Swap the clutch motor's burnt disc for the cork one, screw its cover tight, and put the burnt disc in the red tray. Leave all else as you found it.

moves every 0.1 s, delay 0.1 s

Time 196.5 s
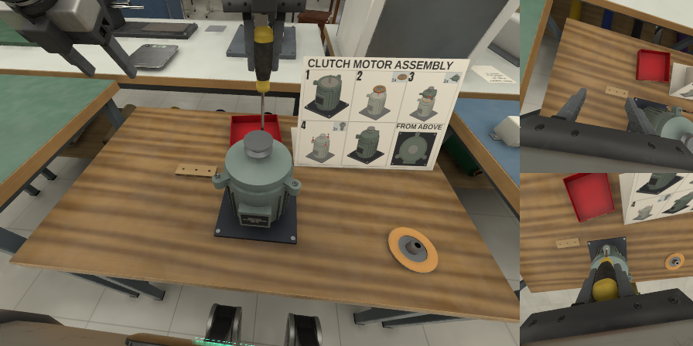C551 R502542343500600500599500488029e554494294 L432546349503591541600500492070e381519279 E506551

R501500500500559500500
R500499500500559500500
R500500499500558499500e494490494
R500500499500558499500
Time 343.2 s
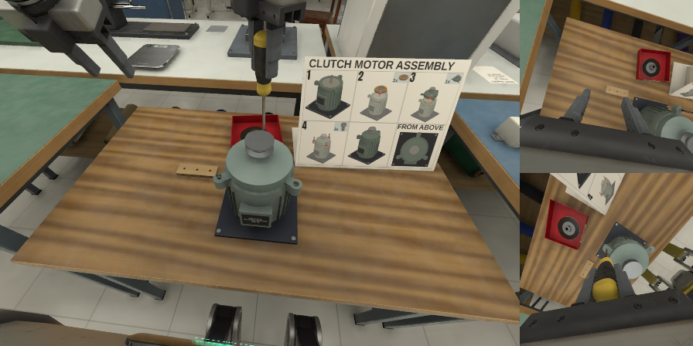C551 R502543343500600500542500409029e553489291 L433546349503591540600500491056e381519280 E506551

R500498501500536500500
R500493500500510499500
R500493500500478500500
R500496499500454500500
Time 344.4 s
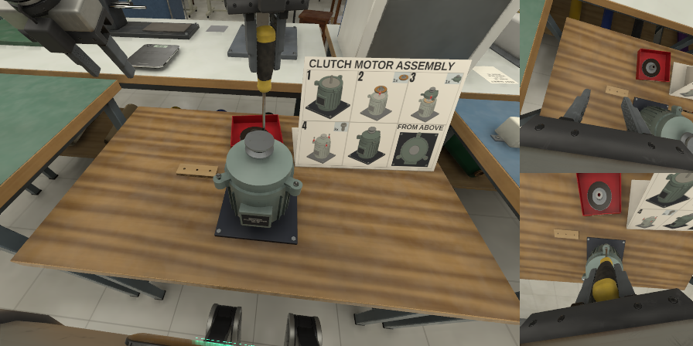C551 R503541343500600500591500541029e556494294 L433546349503591540600500491056e381519280 E506551

R500500500500442500500
R500500500500442500500
R500500500500441500500
R501500501500441500500
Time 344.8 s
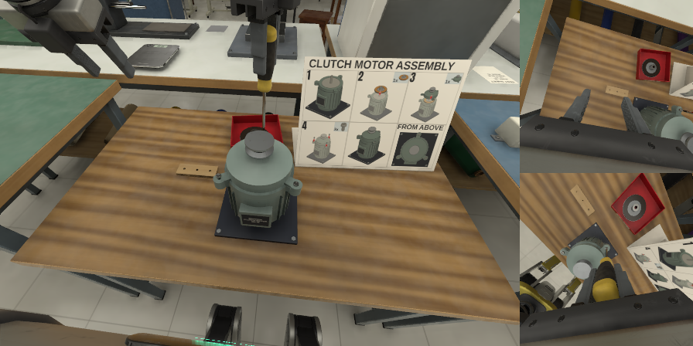C551 R503541343500600500528500596029e556498295 L433546349503591540600500491056e381519280 E506551

R500500500500441500500
R500500500500441500500e500503501
R500500500500441500500
R500500501500442500500
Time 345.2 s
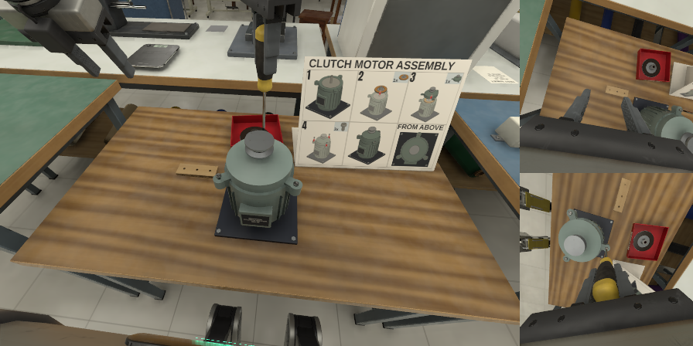C551 R503541343500600500444500583029e557500296 L433546349503591540600500491056e381519280 E506551

R500500501500442500500
R500499501500441500500
R500499500500441500500
R499501500500445500500
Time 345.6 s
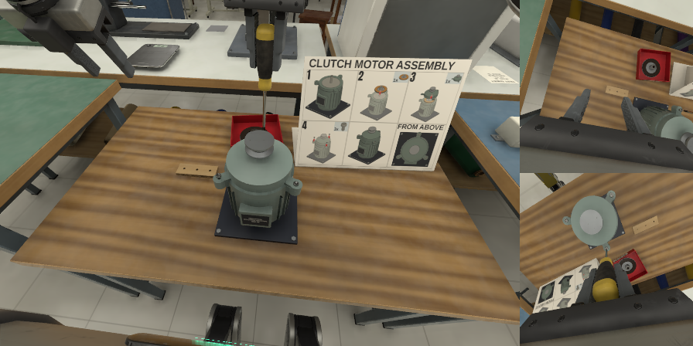C551 R503541343500600500402500521029e556502297 L433546349503591540600500491056e381519280 E506551

R499505500500465500500
R500509500
R500507500
R500503500500500500500
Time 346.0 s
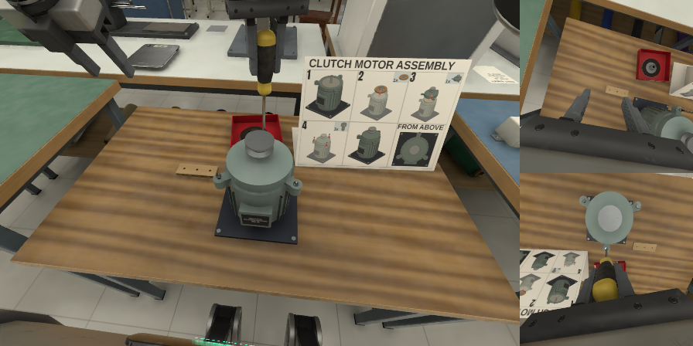C551 R503543343500600500402500480029e557504298 L433546349503591540600500491056e381519280 E506551

hold
hold
R500503500500525500500
R501503500500549500500
R501503500500558500500e501493498
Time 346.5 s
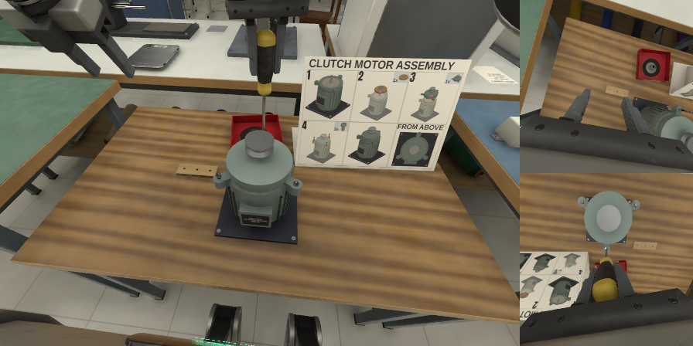C551 R503543343500600500400500492029e557504298 L433546349503591540600500491056e381519280 E506551

R500503500499559500500
R500503500499560500500
R500503500500560500500
R500503499500560500500
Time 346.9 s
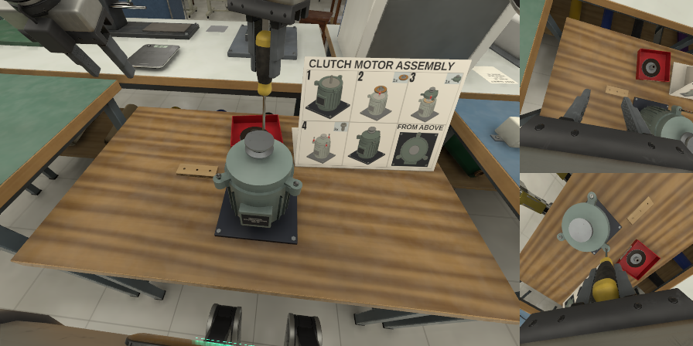C551 R503543343500600500429500571029e557501297 L433546349503591540600500491056e381519280 E506551

R500503500500560500500
R500503500500560500500
R499503500500560500500e498492497
R499503500500560499500
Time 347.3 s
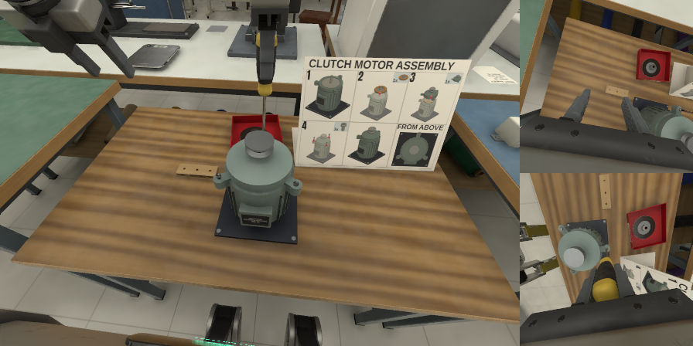C551 R503543343500600500509500600029e557499296 L433546349503591540600500491056e381519280 E506551

R499503500500560499500
R500503500500560500500
R500503500500560500500
R500503501500560500500
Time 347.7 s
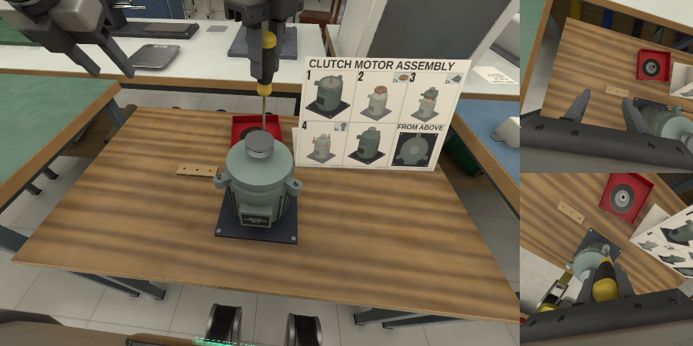C551 R503543343500600500588500548029e556495295 L433546349503591540600500491056e381519280 E506551

R499503501500560499500e495491495
R499503501500560499500
R500503501500559499500
R500503501500559500500
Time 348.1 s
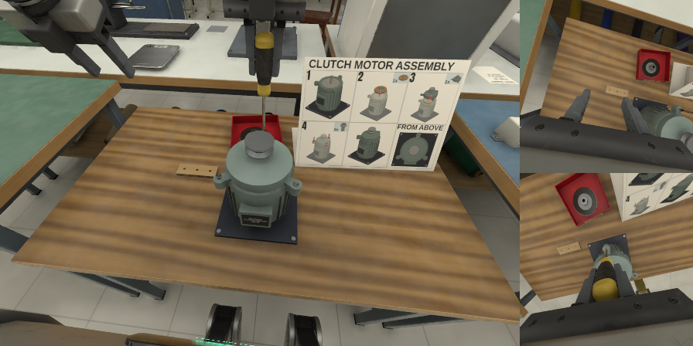C551 R502544343500600500596500474029e555493293 L433546349503591541600500491056e381519280 E506551

R500503501500560500500
R500503501500560499500
R500502501500556499500
R500498500500536499500
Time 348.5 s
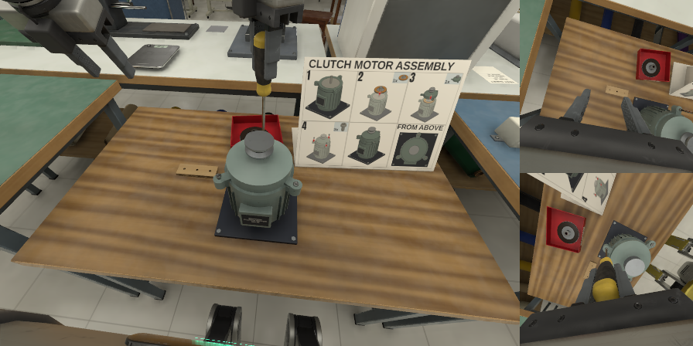C551 R502544343500600500533500405029e553489291 L433546349503591540600500491056e381519280 E506551

R500493500500510500500
R500493500500479500500e498498498
R500496500500454500500
R500499499500443500500
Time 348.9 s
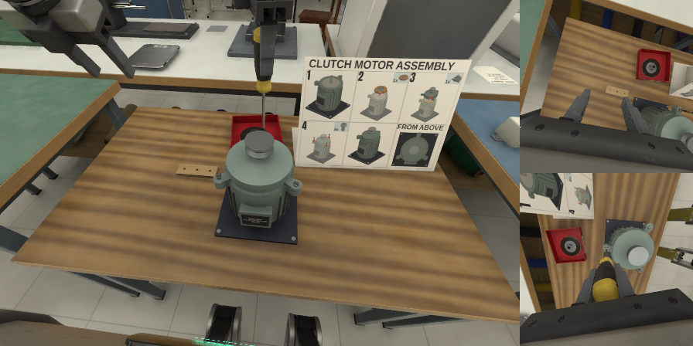C551 R502542343500600500535500406029e552489291 L433546349503591540600500491056e381519280 E506551

R501500500500442500500
R501500500500442500500
R500500500500442500500
R500500499500441500500
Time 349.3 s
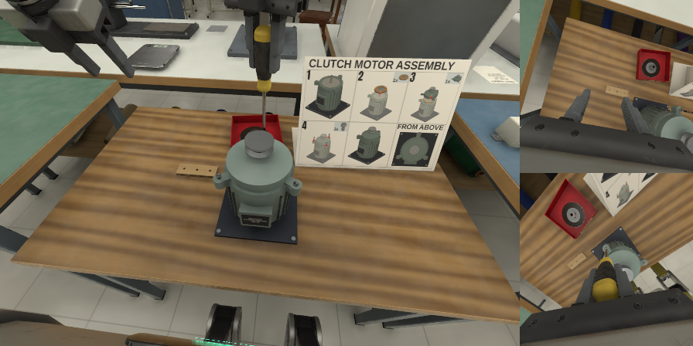C551 R502541343500600500590500456029e554491292 L433546349503591540600500491056e381519280 E506551

R500500499500441501500
R501500500500441501500
R501500500500442500500
R500500500500442500500
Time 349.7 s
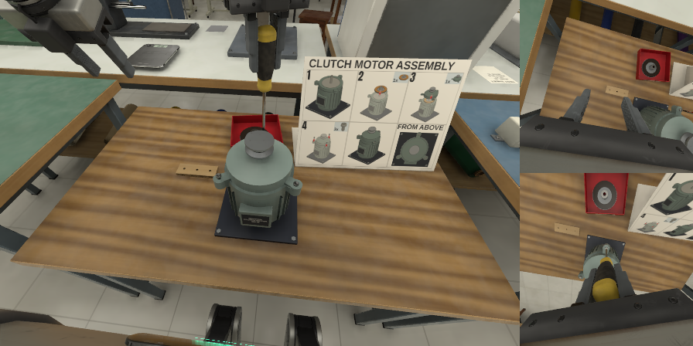C551 R503542343500600500586500551029e556496295 L433546349503591540600500491056e381519280 E506551

R500500500500441500500e501504502
R501500501500441500500
R500500500500441500500
R500500500500441500500
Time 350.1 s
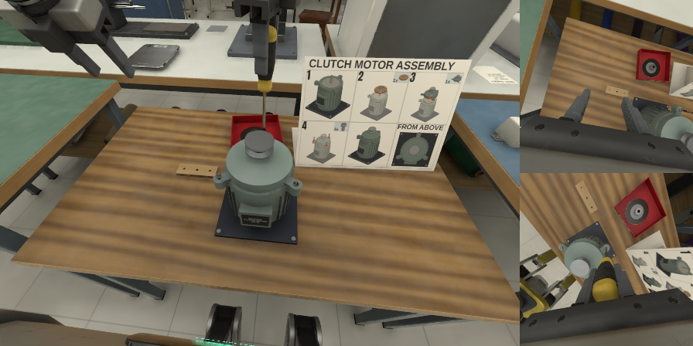C551 R503542343500600500527500596029e556497295 L433546349503591540600500491056e381519280 E506551

R500500501500441500500
R500500501500442500500
R500500500500442500500
R500500500500441500500
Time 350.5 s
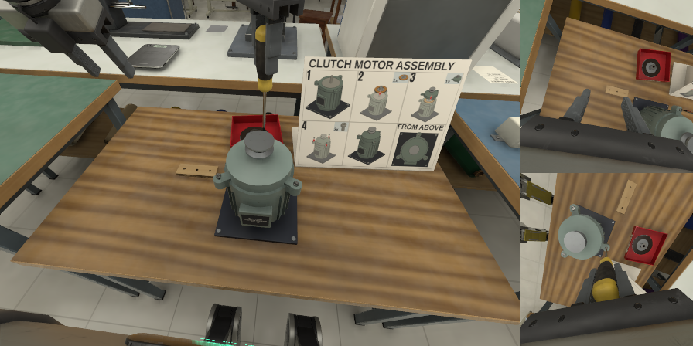C551 R503542343500600500436500576029e557501297 L433546349503591540600500491056e381519280 E506551

R500500500500441500500
R500500501500441500500
R499500500500445500500
R499505500500466500500
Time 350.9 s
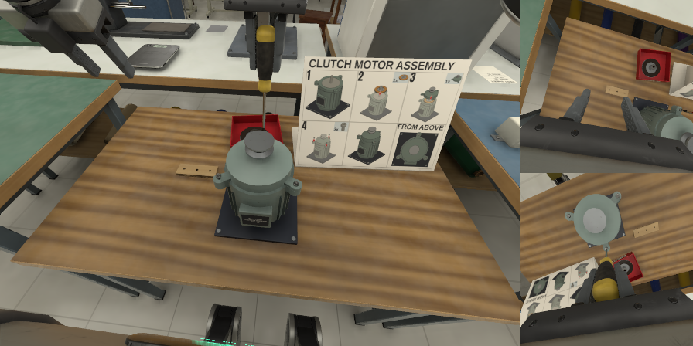C551 R503542343500600500401500510029e557503298 L433546349503591540600500491056e381519280 E506551

R500509500500488500500
R501507500500498500500
hold
hold
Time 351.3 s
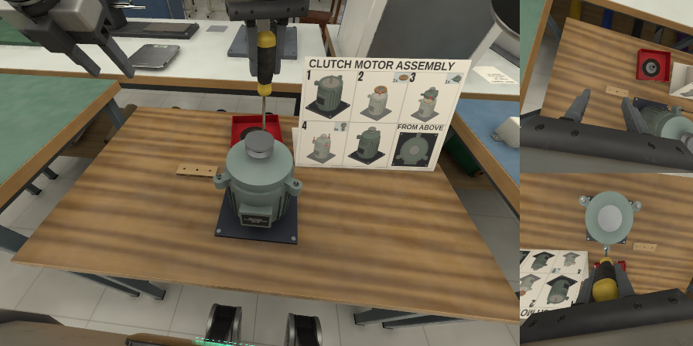C551 R503544343499600500402500479029e558505298 L433546349503591540600500491056e381519280 E506551

hold
R500503500499524499500e499496498
R500503500499549499500
R500503500500559499500
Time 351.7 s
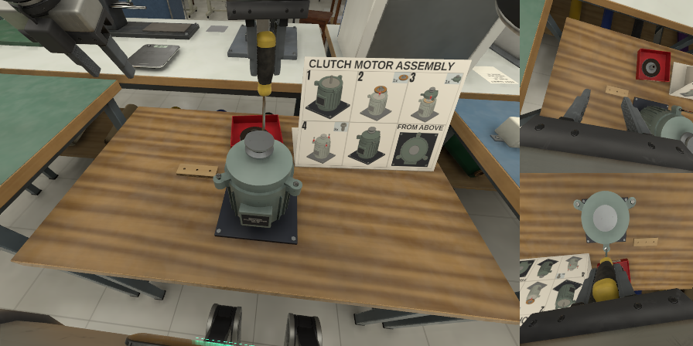C551 R503544343500600500401500513029e557503298 L433546349503591540600500491056e381519280 E506551

R501503500500559500500
R501503500500560500500
R500503500500560500500
R500503500500560500500
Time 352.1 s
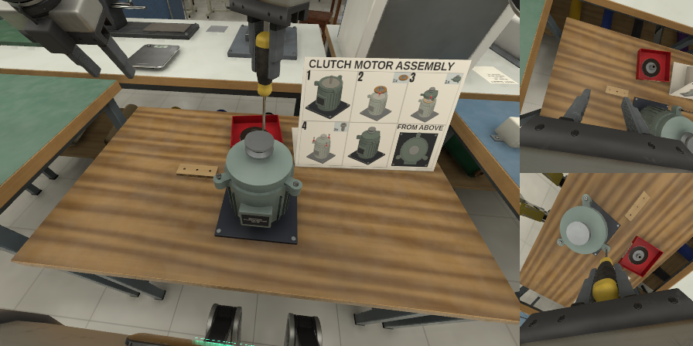C551 R503544343500600500446500584029e557502297 L433546349503591540600500491056e381519280 E506551

R500503500500560500500e499492497
R500503500500560500500
R499503500500559499500
R499503500500559499500
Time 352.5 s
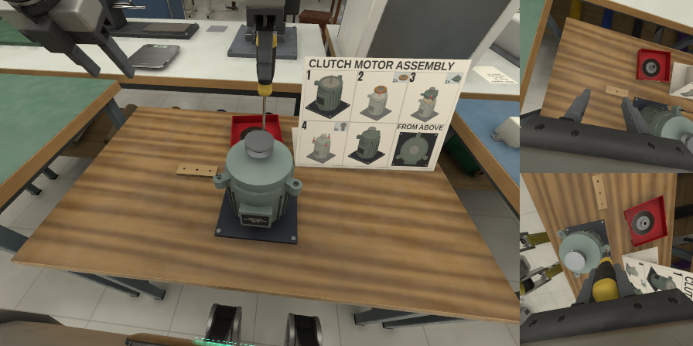C551 R503544343500600500530500595029e557498296 L433546349503591540600500491056e381519280 E506551

R500503500500560500500
R500503500500560500500
R500503500500560500500
R499503500500560500500e496491496
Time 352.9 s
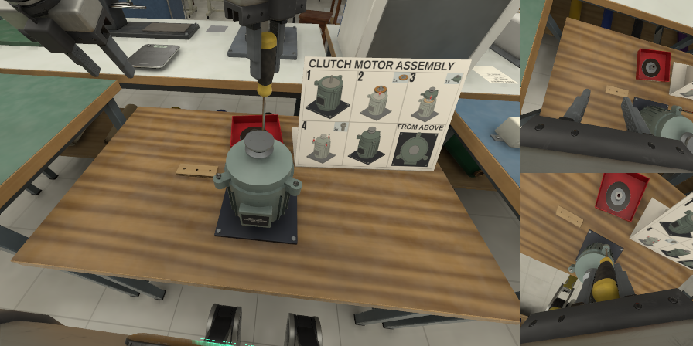C551 R503544343500600500587500548029e557497295 L433546349503591540600500491056e381519280 E506551

R499503501500560499500
R499503501500560499500
R500503501500560500500
R500503501500559500500
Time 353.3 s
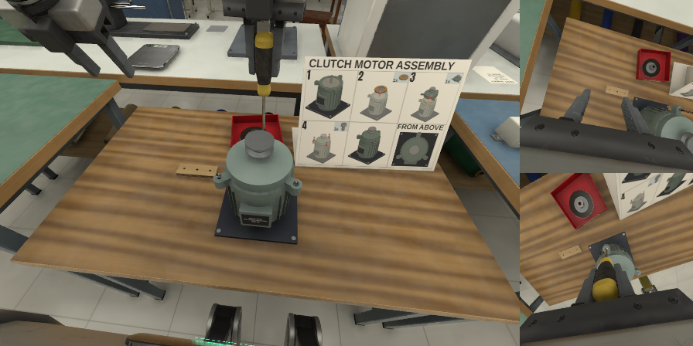C551 R503544343500600500589500454029e555492293 L433546349503591540600500491056e382519280 E506551

R500503501500559500500
R499503501500560499500
R500502501500556499500e493491494
R500498501500536500500
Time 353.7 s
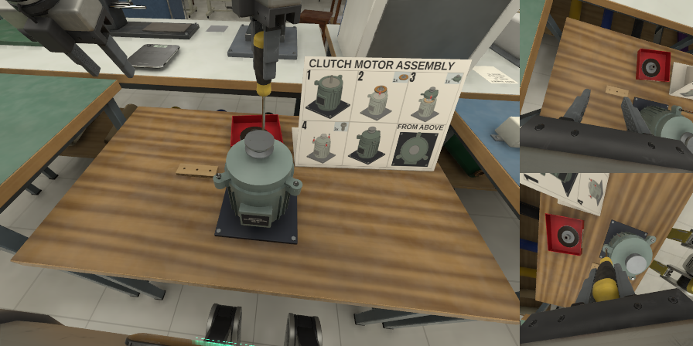C551 R502544343500600500533500406029e553490292 L433546349503591540600500491056e381519280 E506551

R500493500500510500500
R500493500500479500500
R500496499500454500500
R501500500500444500500
